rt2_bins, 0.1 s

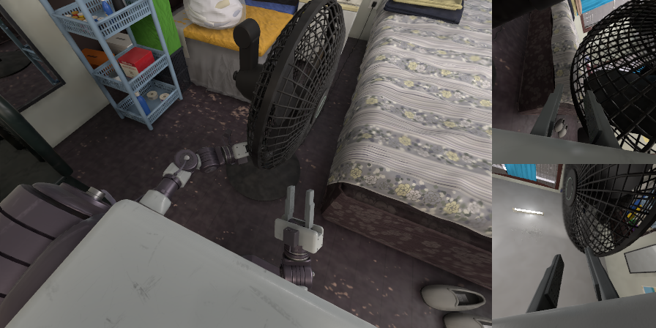R 369 9 671, 67 31 68, 10 87 -49, 38. L 582 168 514, 73 -67 -9, -31 -45 84, 36. Camera 116 33 1108, 50 24 -83, 43 -90 0

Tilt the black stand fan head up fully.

0 130 129 130 128 128 128 162 127 120 132 121 128 128 162
